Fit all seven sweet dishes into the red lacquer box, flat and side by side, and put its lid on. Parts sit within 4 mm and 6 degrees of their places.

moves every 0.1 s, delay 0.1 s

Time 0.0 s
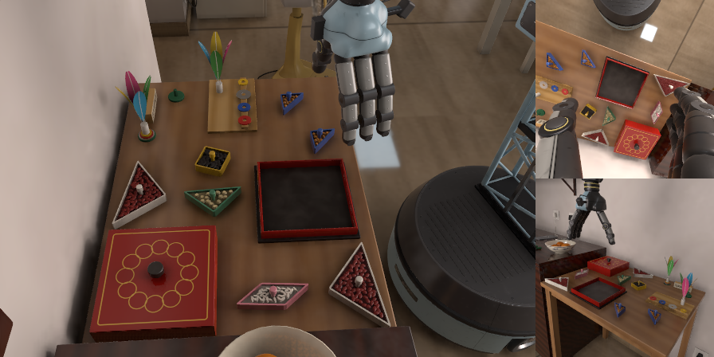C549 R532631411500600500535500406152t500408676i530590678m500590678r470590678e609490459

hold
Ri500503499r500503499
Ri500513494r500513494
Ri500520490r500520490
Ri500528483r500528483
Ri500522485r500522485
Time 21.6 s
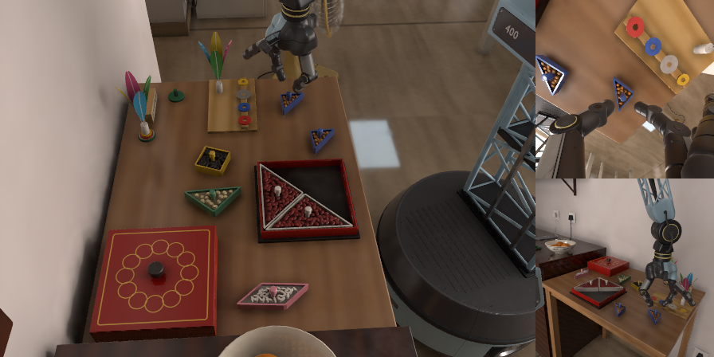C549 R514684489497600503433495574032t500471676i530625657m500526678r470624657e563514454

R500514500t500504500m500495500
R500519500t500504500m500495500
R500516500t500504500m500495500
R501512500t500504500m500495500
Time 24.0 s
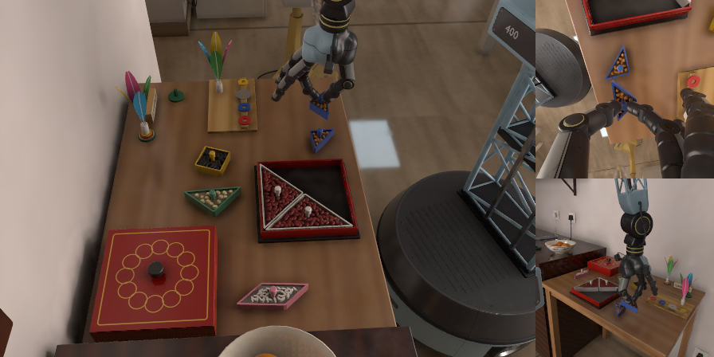C549 R533679468494600501401494509006t500482675i530599675m500512678r470599675e575502458

R511496458500457500500
R499496456499457499500
R485495459499457499500
R474496462500457499500
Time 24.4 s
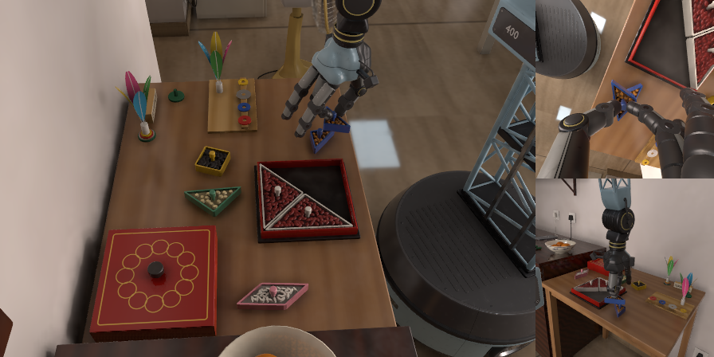C549 R535677450496600497418495443006t500482675i530598675m500512678r470599675e578500455

R466497465500457500500
R460497467499458500500
R457500469499462500500
R457504470499466500500e477521501
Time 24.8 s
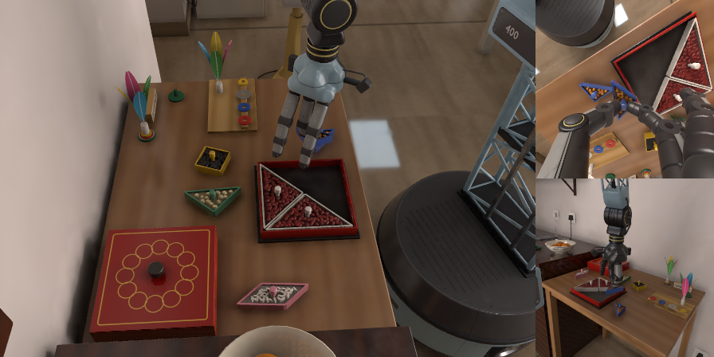C549 R523676437498600496457495410006t500482675i530598675m500512678r470599675e574503455

R464510474499474501500e477522497
R476515482499484501500e480520497
R489514492500493501500e486515499
R496508497e494507500
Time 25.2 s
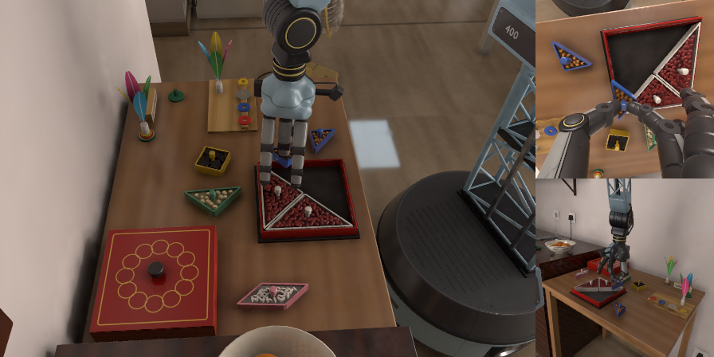C549 R510681428500600495488495401006t500482675i530598675m500512678r470599675e565511455

Re499501500
hold
hold
R500504500
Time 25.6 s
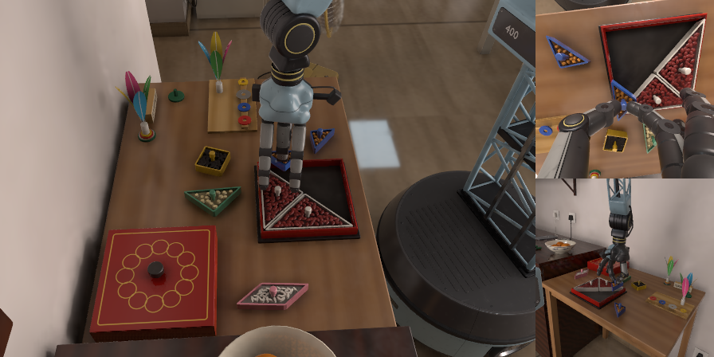C549 R510682428499600495489495401006t500482675i530598675m500512678r470599675e564513455

R501508500
R501511500500499500500
R500511500
R497512500
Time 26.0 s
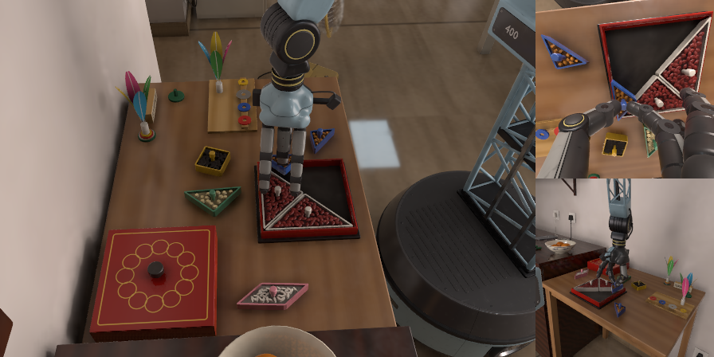C549 R510685428499600495490495401006t500482675i530598675m500512678r470599675e562515454

R495512500
R496511500
R498508501
R500504501
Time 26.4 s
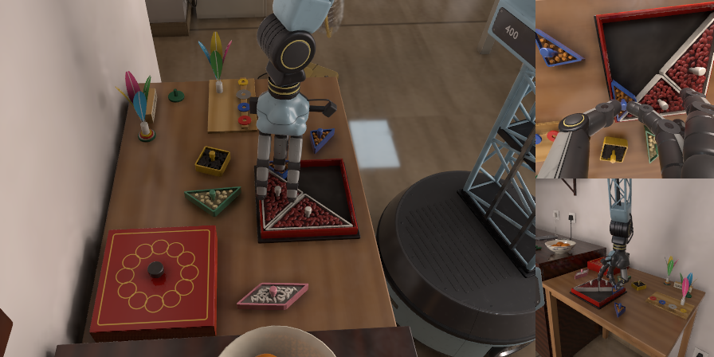C549 R508690428499600495490495401006t500482675i530598675m500512678r470599675e559518454

hold
hold
R500501500t500510496i500499500m500485493
Rt500503499m500495498
Rt500499500i500501500m500501500
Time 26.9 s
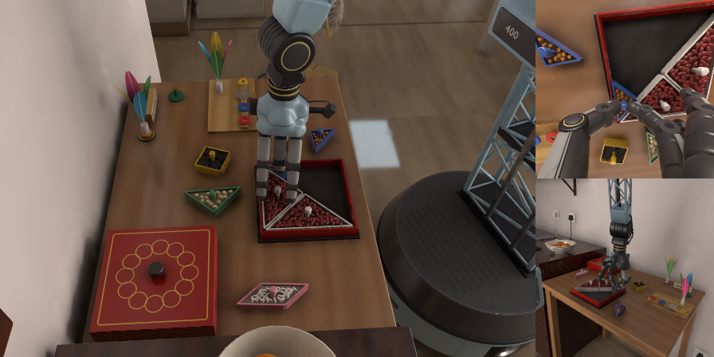C549 R508691428499600495490495401008t500482676i530597675m500513678r470599675e558519453

Ri500501500
Rt500499500
Rt500499500m500501500
R500499500t500497500m500503500
R500498500t500493500i500508495m500509500r500508495
R500495500t500489500i500515491m500511500r500514491
R500492500t500492500i500520487m500510500r500519487
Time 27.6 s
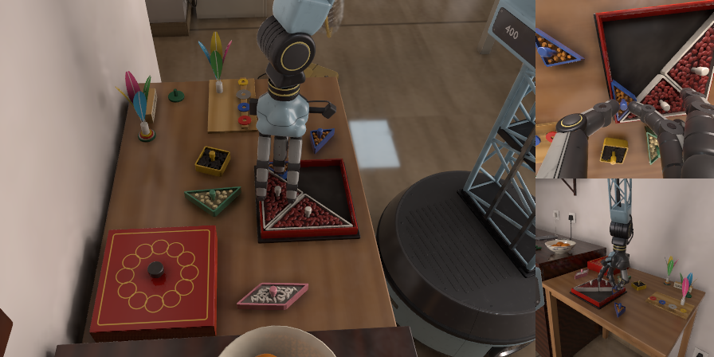C549 R508690428499600495490495401016t500478676i530600674m500517678r470600674e558519453

R497485501500502500500t500496500i500515489m500505500r500515489
R491481502500506500500i500510492r500512491
R475482505500516500500i500507494r500507494
R459487509500526500500r500504496
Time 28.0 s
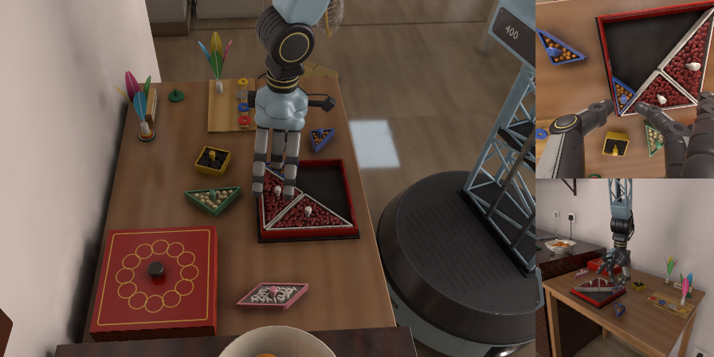C549 R506684429498600495484495401032t500471676i530621661m500526678r470622659e561516454

R447492512500535500500
R446496512500540499500i500501499r500505496
R446499512500539500500i500501499r500505496
R449502510500534500500
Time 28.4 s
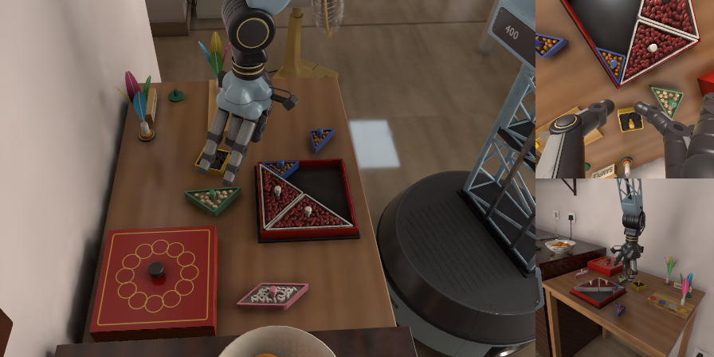C549 R488681433497600496445495417032t500471676i530624658m500526678r470620661e558520451

R460506509500524501500
R473509506500514501500
R487507503500506501500
R495502501
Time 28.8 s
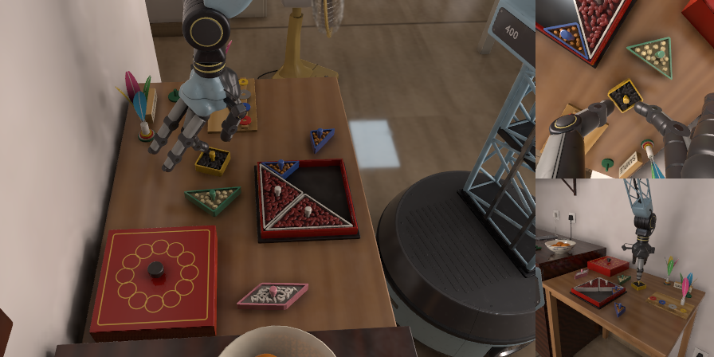C549 R472683436497600497418495442032t500471676i530625657m500526678r470624657e551529447

hold
hold
hold
R500507500t500503500m500496500
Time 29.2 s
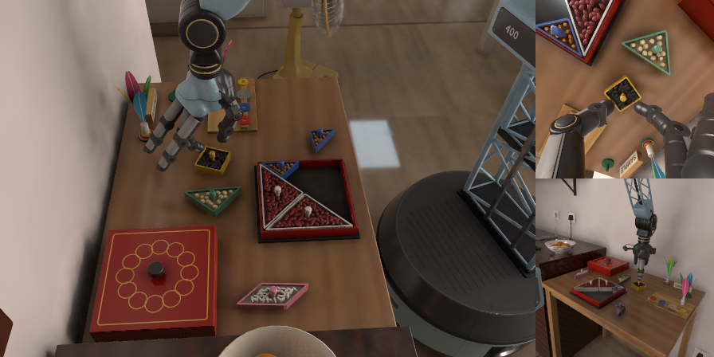C549 R470684436496600497418495444032t500471676i530625657m500526678r470624657e551530447

R500514500t500505500m500494500
R501519500
R500516500t500505500m500494500
R501512501t500505500m500494500
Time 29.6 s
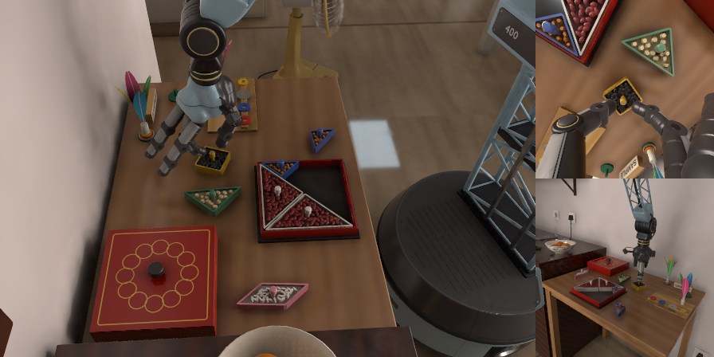C549 R470688436496600497418495443024t500474676i530625657m500521678r470624657e549532447

R500508501t500505500m500494500
R500504500t500505500m500494500
Rt500505500m500494500
Rt500505500m500499499
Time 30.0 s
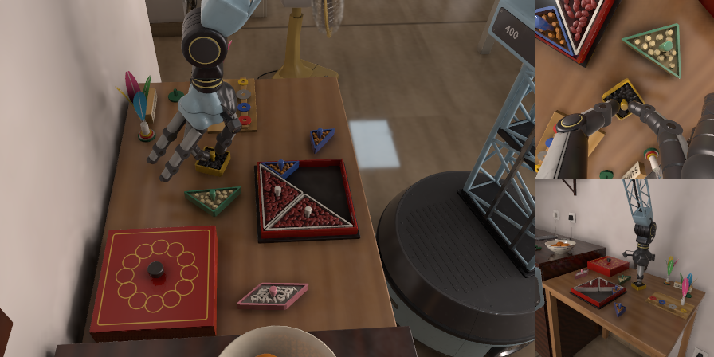C549 R470692437496600497418495443012t500480676i530625657m500515679r470624657e548535447

Rt500502499m500495498
Rt500506497i500495504m500487494r500497502
Rt500511495i500493506m500479491r500493506
Rt500512495i500493506m500479491r500493506
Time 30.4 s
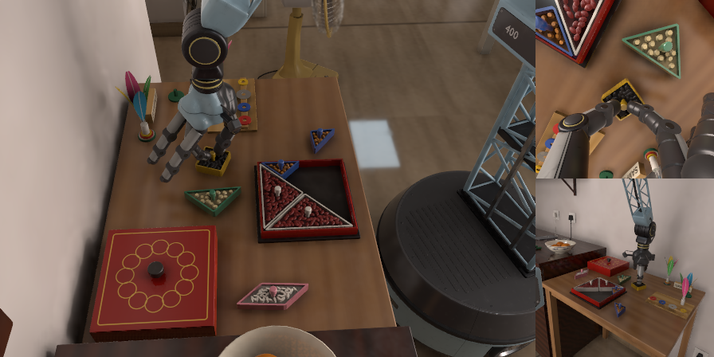C549 R470692436496600497418495443008t500482676i530622659m500513678r470622659e548535447

Rt500513495i500492506m500480491r500492506
Ri500492506r500492506
R501493500i500492506r500492506
R502481500500501500500i500492505r500492505
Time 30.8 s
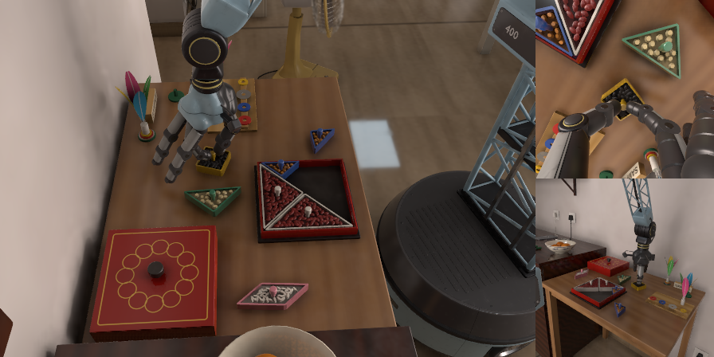C549 R470692436496600497418495443007t500482675i530613666m500512678r470613666e548535447

R513472497500503500500i500492505r500492505
R529470491500507500500i500493504r500493504
R547476486500511500500i500493504r500493504
R558482482500515500500
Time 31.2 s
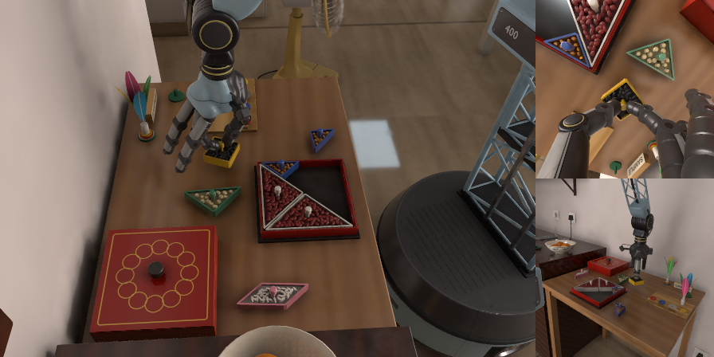C549 R478682434495600497414494449006t500482675i530604672m500512678r470604672e553526446

R564488482500517500500i500495502r500495502
R565491481500517499500
R564495481501516499500i500497501r500497501
R560500482501514499500i500496501r500496502
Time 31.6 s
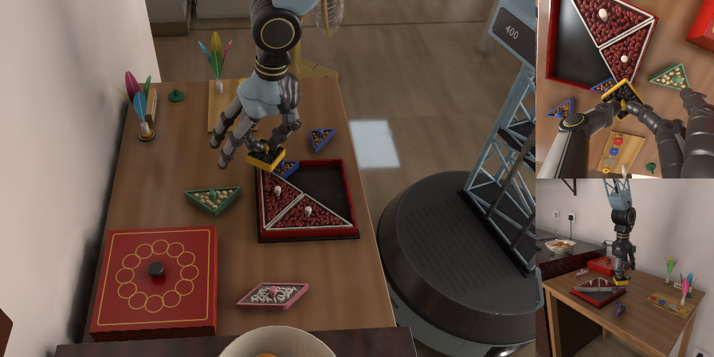C549 R503677427494600498405494470006t500482675i530598675m500512678r470598675e567512438

R549507485500510499500
R532513492500506499500
R515513496
R505508498
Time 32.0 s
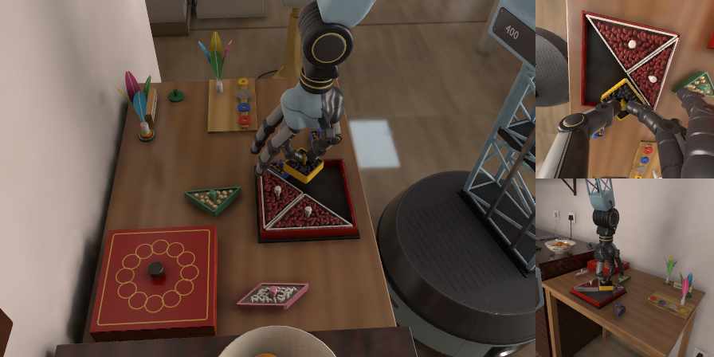C549 R521681422494600499402494483006t500482675i530594676m500512678r470594677e575507430

hold
hold
R500500500500500499500
hold
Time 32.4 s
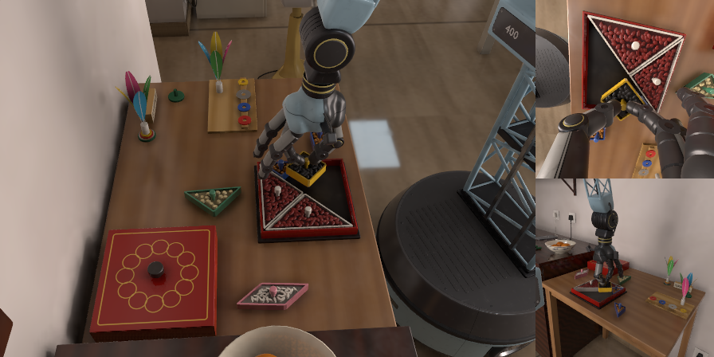C549 R521682422494600499402494483006t500482675i530594676m500512678r470594677e574508429

hold
R500504501499501501500
R499508501499502502500
R499511501
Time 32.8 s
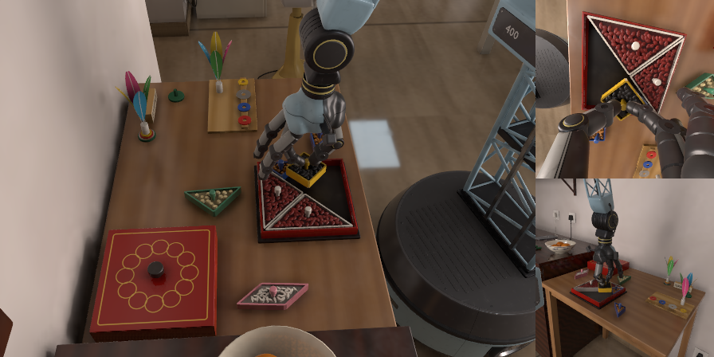C549 R521683422494600499402494483006t500482675i530594676m500512678r470594677e573508430

R499511500
R498512500
R497513500
R497511500
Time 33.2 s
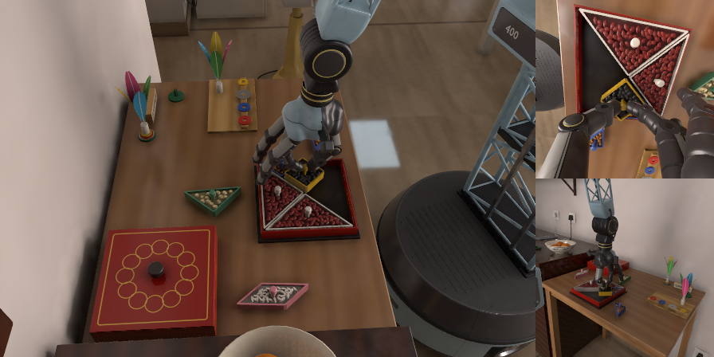C549 R520688422493600499401493484006t500482675i530594676m500512678r470594677e570512430

R498507500
R499504500
hold
hold
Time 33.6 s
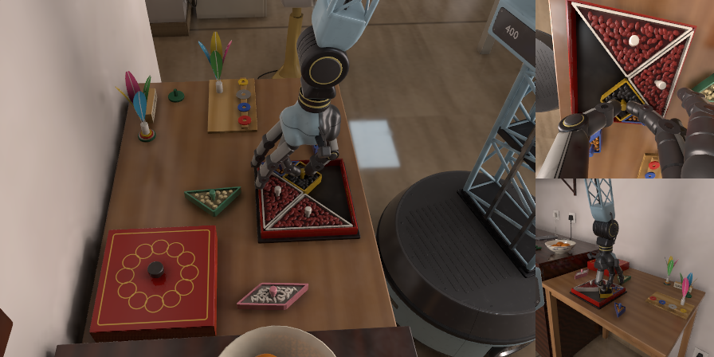C549 R519691422493600498401493484006t500482675i530594676m500512678r470594677e567514429

Rt500510496m500485494
R501502500t500503499m500495498
Rt500499500m500501500
hold
R500501500t500499500
Rt500499500m500500499
R500499500t500496500i500504498m500503499r500504498
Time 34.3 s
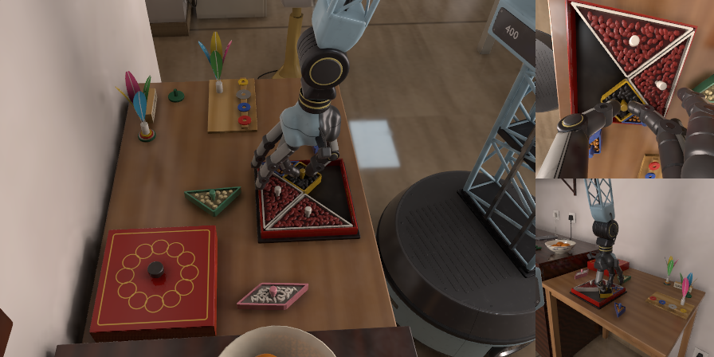C549 R519691422493600498401493484010t500481675i530594676m500514678r470594677e567515429

R500498500t500492500i500512494m500509499r500513493
R500495501t500488500i500516491m500513500r500519490
R501492501t500492500i500520488m500510500r500519488
R501486502500501500500t500496500m500505501r500514490
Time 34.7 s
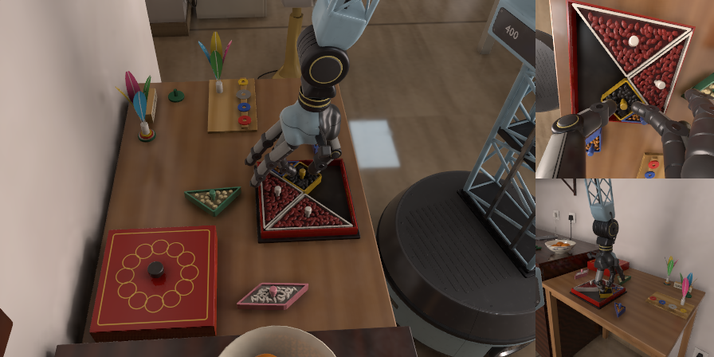C549 R519690422493600498401493484028t500472676i530607669m500524677r470610669e567514429

R502482505t500500501i500509494r500506495
R506482518500503500500t500501500i500507495r500506495
R512486534500505499500i500507495r500506495
R517491548500508499500
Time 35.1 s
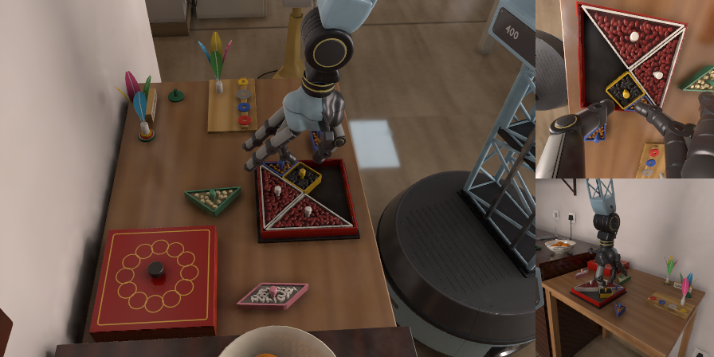C549 R521683427493600499401493487033t500471676i530621660m500527678r470616664e572509432

R519494554500510499500i500502498
R519498552500510499500r500505496
R516502547500508499500r500505496
R512506534501505499500i500501499r500505496
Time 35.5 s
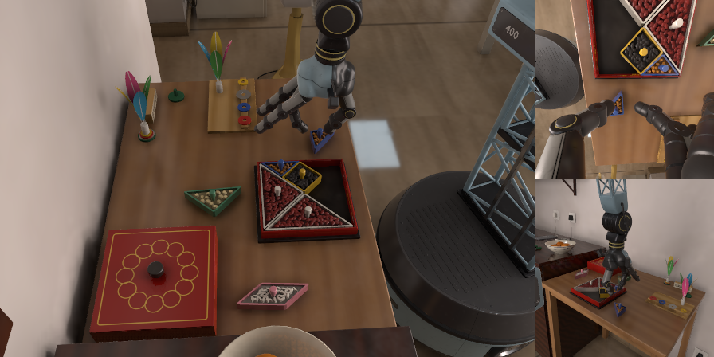C549 R529681447494600499400494500032t500471676i530624658m500527678r470620662e574504445

R507508522501503499500r500504496
R504506509
Rr500503497
Rr500503497
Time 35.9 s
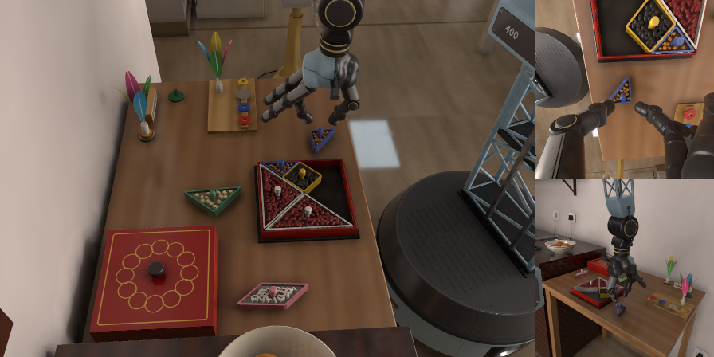C549 R531684455495600500400495504032t500471676i530625657m500527678r470621660e572505452

R500500500
hold
R500504500t500503500m500496500
R500511500t500505500m500495500
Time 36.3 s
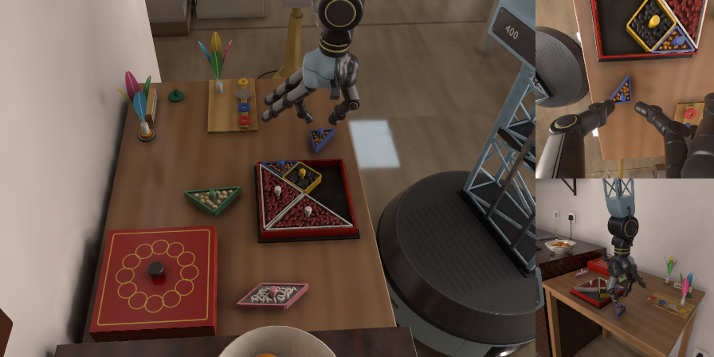C549 R531684455495600500400495504032t500471676i530625657m500527678r470621661e572505452

R500517500m500495500
R500518501t500504500m500495500
R500514500t500504500m500495500
R500510500t500504500m500495500
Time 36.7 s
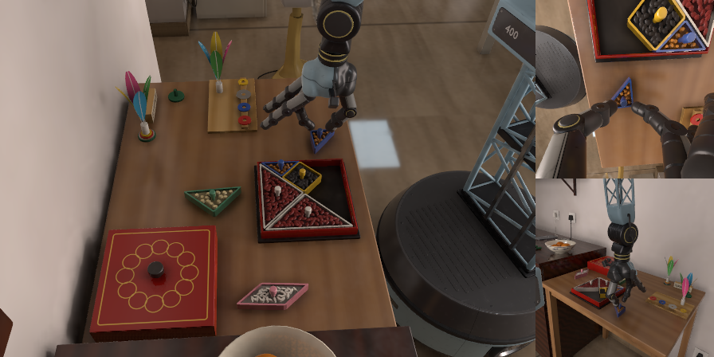C549 R531690455495600500400495504021t500476676i530625657m500521678r470620661e567509452

R500506500t500504500m500494500
Rt500504500m500494500
Rt500504500m500494500
R500500500t500504500m500494499
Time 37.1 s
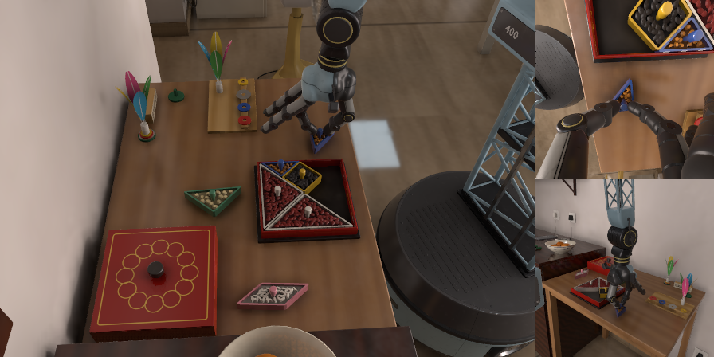C549 R531692455495600500400495504011t500480676i530625657m500514679r470620661e565512453

Rt500502499m500495498
Rt500507497i500495505m500488494r500501499
Rt500511495i500493506m500481491r500497502
Rt500513495i500493506m500480491r500494505
Ri500492506m500480491r500493505
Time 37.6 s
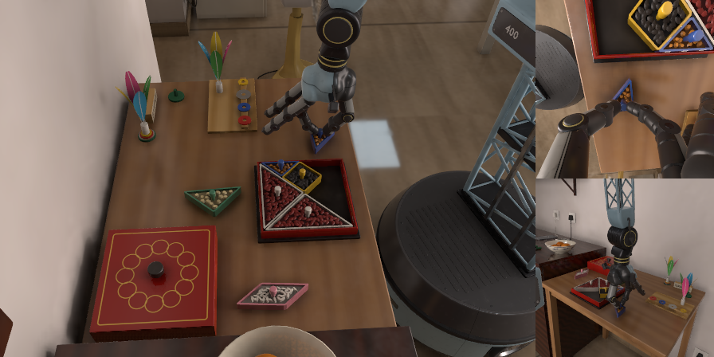C549 R531692455495600500400495504007t500482675i530620661m500512678r470616664e565512453

R500498500i500492506r500495503
R500488499500499500500i500492506r500496503
R500478496500497500500i500492505r500494504
R499472483500492500500i500492505r500494504
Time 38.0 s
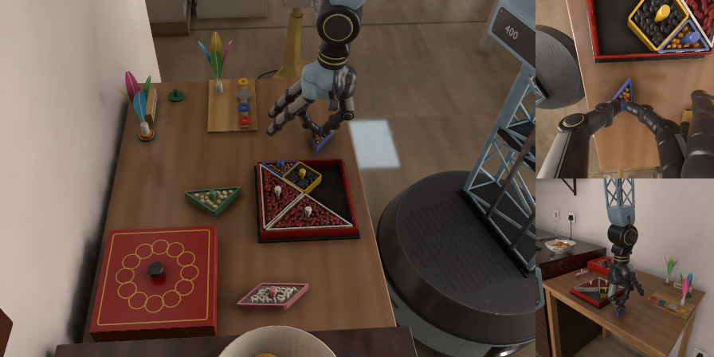C549 R531690455495600500400495503007t500482675i530611668m500512678r470610669e566511453

R498473468500485500500i500493504r500498501
R497479454500478500500i500493504r500499500
R497484446500473500500i500494503r500499501e515492471
R496489443500471500500i500495502r500496502
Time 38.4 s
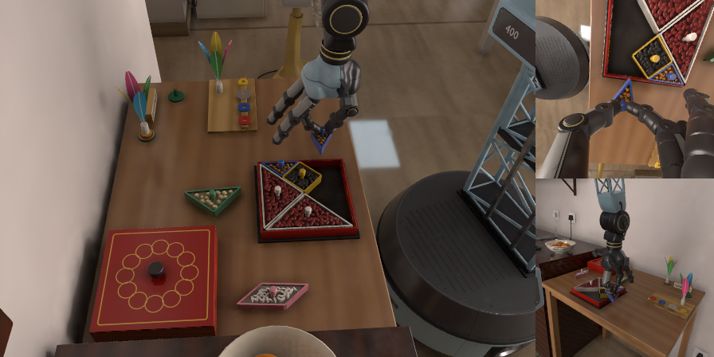C549 R531680441495600499402494479007t500482675i530602673m500512678r470605672e575503446

R496493442500471500500
R497499445500474500500i500496502r500500499
R497505451500479500500r500498500
R498511465500487500500i500497501r500496502
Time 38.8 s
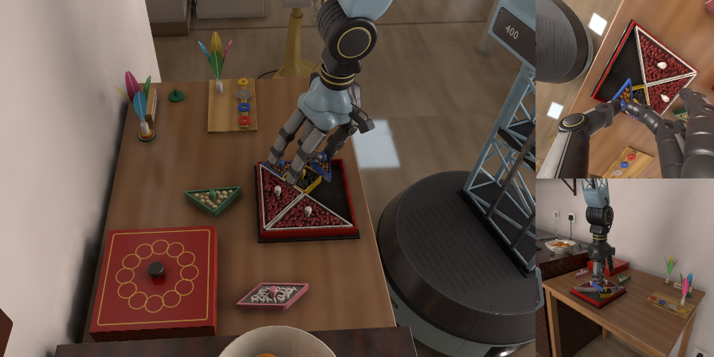C549 R529678419495600497417495444007t500482675i530597675m500512678r470602673e578503435

R499513480500494500500r500494503
R500509493499498500500r500494503
hold
hold
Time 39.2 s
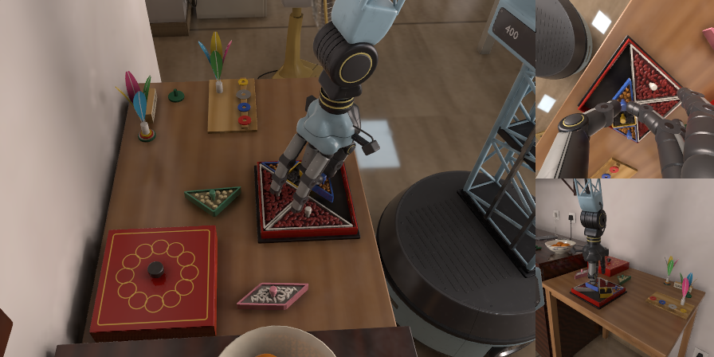C549 R529682411496600497423495437007t500482675i530594676m500512678r470596676e575507429

hold
R499500500
R499503500
R500507500499501501500
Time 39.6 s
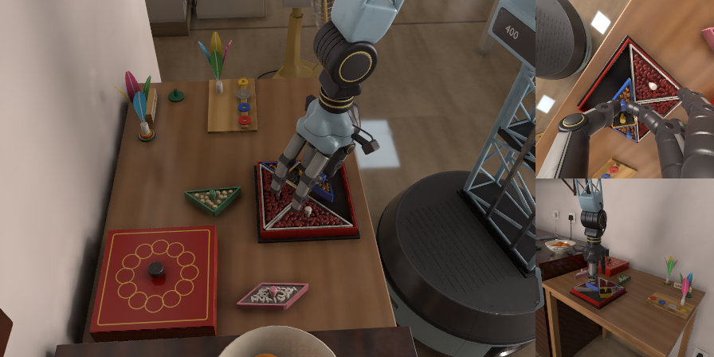C549 R529682411496600497423495437007t500482675i530594676m500512678r470595676e575507430

R500510499
R500511500
R499511500
R497512500
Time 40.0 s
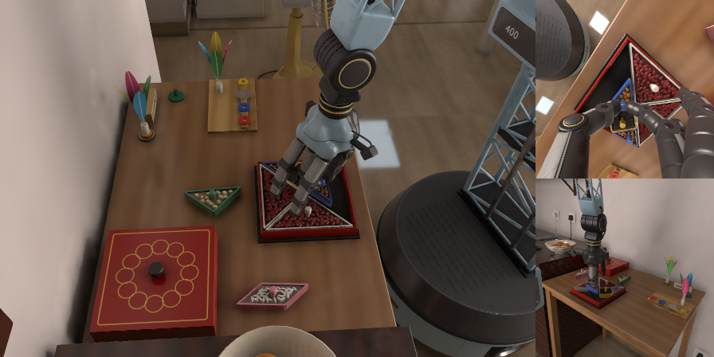C549 R528686411495600496422494438007t500482675i530594676m500512678r470595676e572509430

R496511500
R497510500
R499506500
hold
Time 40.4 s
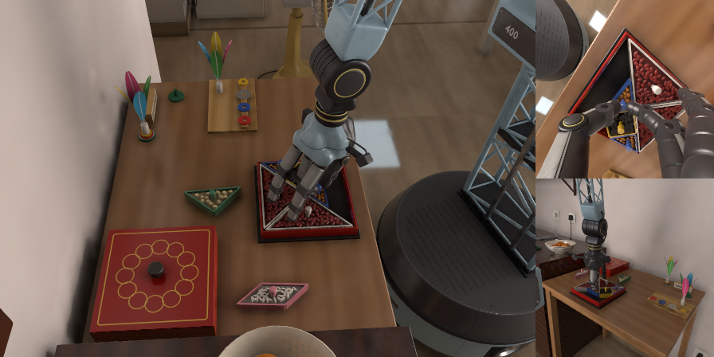C549 R527690411495600496422494438007t500482675i530594676m500512678r470595676e569513429

hold
R500501500
hold
Rt500509497m500485494
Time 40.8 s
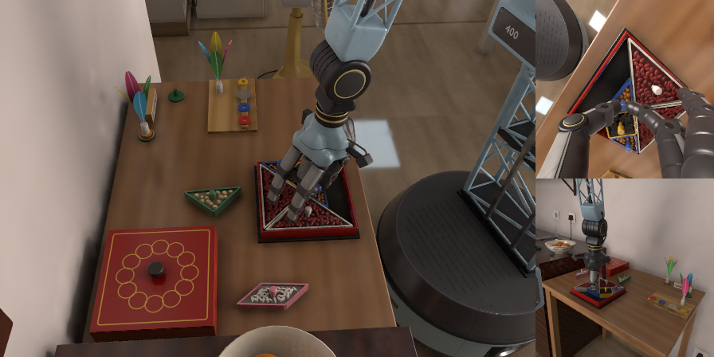C549 R527691411495600496422493438007t500482675i530594676m500512678r470595676e568513429

Rt500503499m500495498
R500502500t500499500m500501500
hold
Rt500499500
R500500500t500499500m500500499
Rt500497500m500502500
Rt500492500i500510495m500509500r500510495
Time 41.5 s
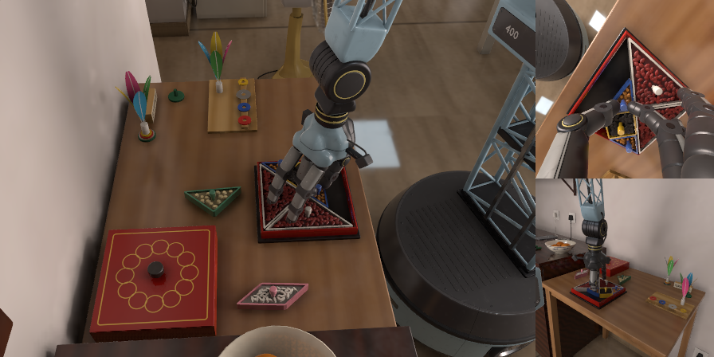C549 R527691411495600496422494438011t500480675i530594676m500514678r470595676e568514429

R500498500t500487500i500517491m500513500r500517491
R500495500t500486500i500517491m500510500r500519489
R500491500500501500500t500492500i500516489r500516489
R500484498500503500500t500499500i500514490r500512491
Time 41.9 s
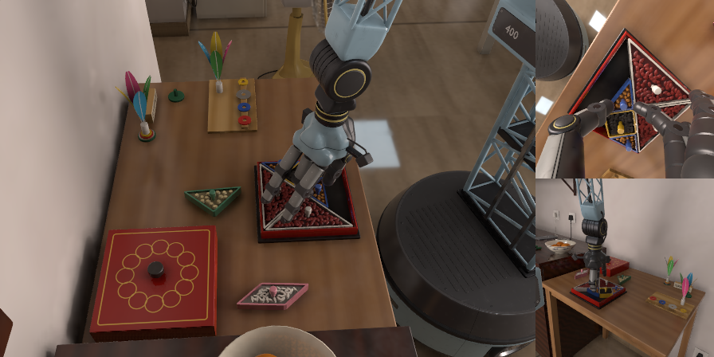C549 R527690411495600496422493438034t500468676i530611668m500526678r470612667e569513429

R498477493500507500500t500504500i500511491r500510492
R492477480500516500500
R486482467500525500500i500502498r500503497
R483490459501532500500i500505496
